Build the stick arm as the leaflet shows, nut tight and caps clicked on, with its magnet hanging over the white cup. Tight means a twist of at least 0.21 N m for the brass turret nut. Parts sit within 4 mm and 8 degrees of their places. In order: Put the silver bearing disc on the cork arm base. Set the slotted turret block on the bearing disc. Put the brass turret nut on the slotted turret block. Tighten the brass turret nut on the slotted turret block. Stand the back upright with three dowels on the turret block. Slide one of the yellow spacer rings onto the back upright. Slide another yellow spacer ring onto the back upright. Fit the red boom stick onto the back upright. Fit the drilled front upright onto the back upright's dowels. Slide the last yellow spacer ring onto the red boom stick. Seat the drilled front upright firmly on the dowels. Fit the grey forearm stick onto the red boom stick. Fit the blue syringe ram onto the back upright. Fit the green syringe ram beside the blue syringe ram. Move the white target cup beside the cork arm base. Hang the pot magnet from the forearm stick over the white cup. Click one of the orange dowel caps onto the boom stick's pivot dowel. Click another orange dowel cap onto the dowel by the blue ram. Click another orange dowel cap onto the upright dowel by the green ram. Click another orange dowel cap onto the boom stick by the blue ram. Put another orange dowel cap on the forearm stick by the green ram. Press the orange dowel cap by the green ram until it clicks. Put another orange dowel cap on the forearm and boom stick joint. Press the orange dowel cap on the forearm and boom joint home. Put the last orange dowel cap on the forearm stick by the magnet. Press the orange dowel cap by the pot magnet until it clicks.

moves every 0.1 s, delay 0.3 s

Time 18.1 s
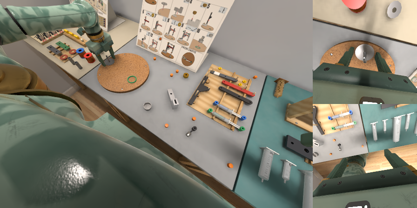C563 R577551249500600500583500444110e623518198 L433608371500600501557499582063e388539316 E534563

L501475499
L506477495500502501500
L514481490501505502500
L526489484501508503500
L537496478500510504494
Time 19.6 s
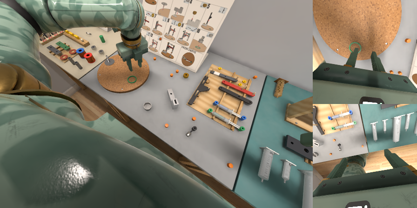C563 R577551249500600500583500444110e624518198 L478595345491599509584503555039e411539334 E534563

L546500465505511500500
L543501466504511500500
L535502470504509500500
L527502476503507500500
L518501484502505500500
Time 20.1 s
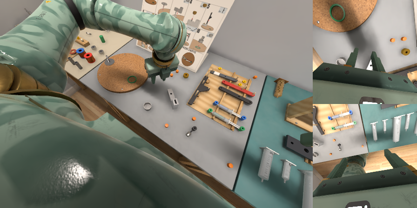C563 R577551249500600500583500444110e623518198 L504596325492598518594501534039e443538344 E534563

L511500490502503499500
L505500495
hold
hold
hold
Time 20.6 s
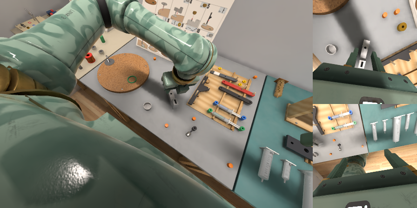C563 R577551249500600500583500444110e623518198 L518597314494597525597500522039e463537342 E534563

hold
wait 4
L499513500500501500500
L498526500
L498525500
L499517499
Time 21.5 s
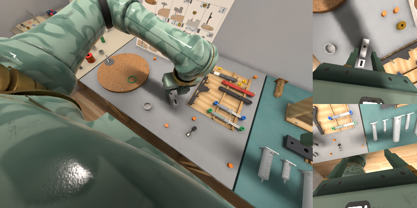C563 R577551249500600500583500444110e623518198 L518597314495597525597500522039e463537342 E534563

L500510499
L500507499
L500506500
L500504500
hold
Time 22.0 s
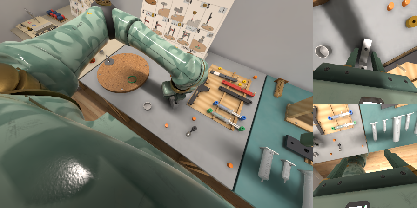C563 R577551249500600500583500444110e623518198 L518607314495597525598500522039e463545342 E534563

L499500499
L499500499500500500461
hold
hold
hold
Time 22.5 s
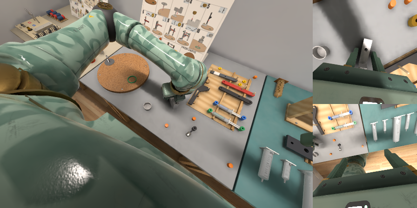C563 R577551249500600500583500444110e623518198 L518609314495597525598500521039e463547342 E534563

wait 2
L500495500
L500490500
L499485501
L496482504500499500500
L487482514501497500500
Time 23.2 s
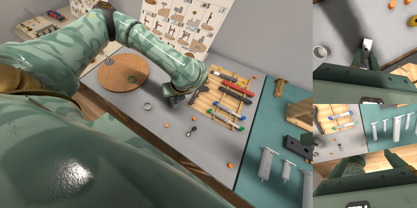C563 R577551249500600500583500444110e623518197 L518608314495597525598500521021e463546342 E534563

L478484525501495500500
L466485534501492501500e454493503
L457485539501489501500
L452486541501487501500
L451487542501487501500
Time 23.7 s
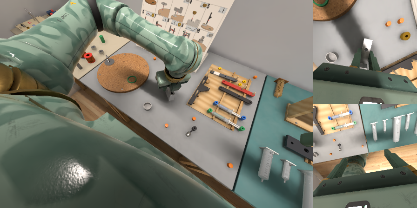C563 R577551249500600500583500444110e623518198 L511600322494596526596499527021e455540343 E534563

L450490542501487502500
L447492541501486502500
L446494539501486501500
L446494538501486501500
L445495538502485501500
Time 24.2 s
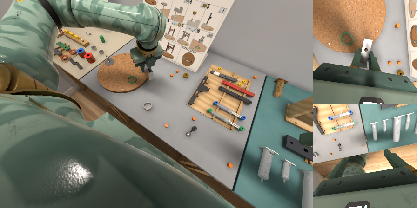C563 R577552249500600500583500444110e624518197 L485594345486596524587500549021e423537340 E534563

L445495537502486501500
L447495533502486501500
L453495528502487500500
L463499520501490500500
L472503511499492500500
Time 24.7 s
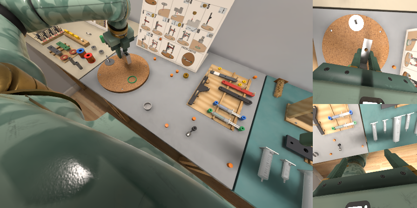C563 R577552249500600500583500444110e624518197 L455591365479596521571500570021e401537328 E534563

L481505505498493499500
L488506502498495498500
hold
L499500500
hold
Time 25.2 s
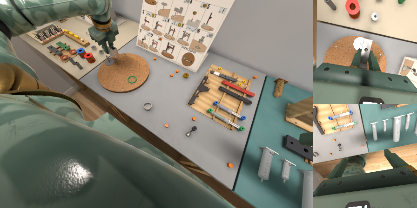C563 R577552249500600500583500444110e624518197 L439592373477596516558500581021e393538322 E534563

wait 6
L496500494501500499500
L492501489
L494501491
hold
hold
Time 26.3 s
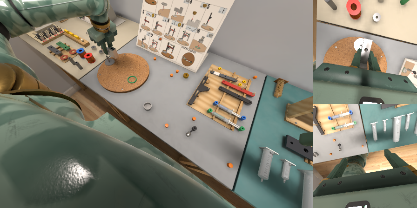C563 R577552249500600500583500444110e623518197 L438593372478596516558499582021e392538320 E534563

hold
L499499499
hold
L499501499
L500503500
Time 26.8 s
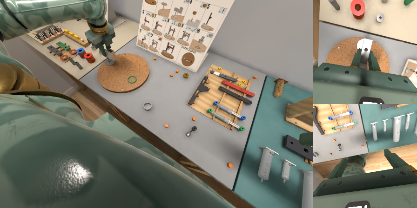C563 R577552249500600500583500444110e624518197 L436594370479596516557499582021e390538318 E534563

L500504500
L500504499
L500504499
L499505500
L500504500
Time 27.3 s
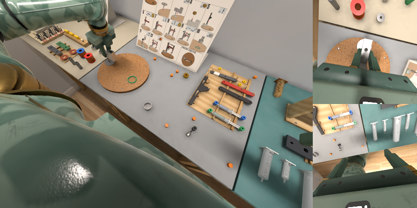C563 R577552249500600500583500444110e624518198 L436595370479596516557499582021e390538318 E534563

L500504500
L500504500
L499504500
L499504500
L499505500
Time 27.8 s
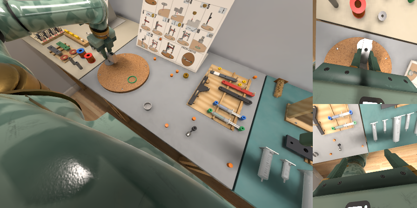C563 R577552249500600500583500444110e624518198 L436598370479596516557499582021e390538318 E534563

L500505500
L500499500
hold
hold
hold
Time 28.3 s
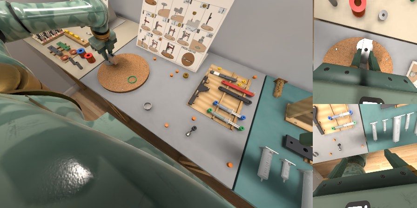C563 R577552249500600501583500444110e623518198 L436600370478596517557499582021e390539319 E534563

hold
hold
L500500499
L501500499
L500500500
L498500501
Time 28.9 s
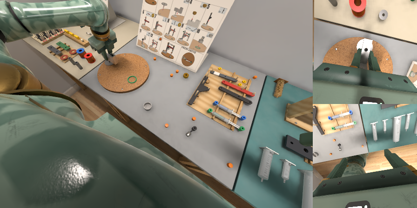C563 R577552249500600500583500444110e624518198 L436600370479596516557499582021e390538318 E534563

L498500500
L498501499
L500501500
L501501501
L500501500
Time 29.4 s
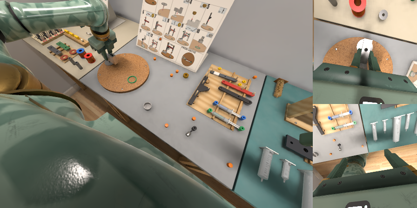C563 R577552249500600500583500444110e623518198 L436600370479596516558499582021e390538318 E534563

hold
L499503499
L499505499
L499507499
L500500500500500500500
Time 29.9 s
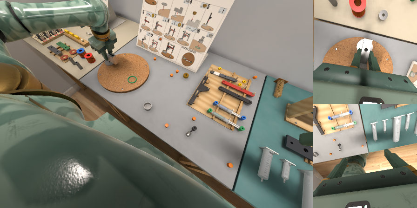C563 R577552249500600500583500444110e624518198 L436600370479596516557499582021e390539319 E534563

L499500500499500499500
hold
L499500500500500500500
hold
hold
